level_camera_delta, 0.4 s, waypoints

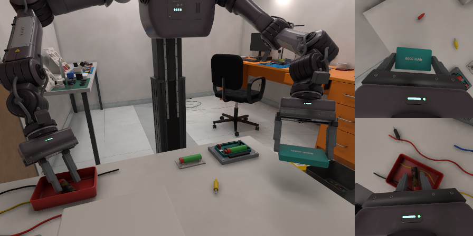R -270 314 400, 44 82 -37, -64 0 -77, 32. L 282 255 419, -22 81 -54, -93 0 37, 95. Base. Camera 343, -1 37 93, 100 3 0

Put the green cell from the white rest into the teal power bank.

R511457505500490500500 L500500500500500500487 B500500500
